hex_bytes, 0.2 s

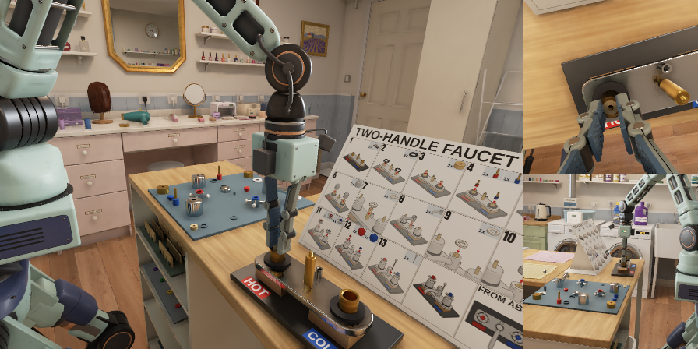R 39 269 463, 0 100 0, 64 0 -77, 17. Base. Camera 362, 1 31 95, 100 -3 0

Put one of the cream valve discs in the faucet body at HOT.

800800800800800800C57800800800
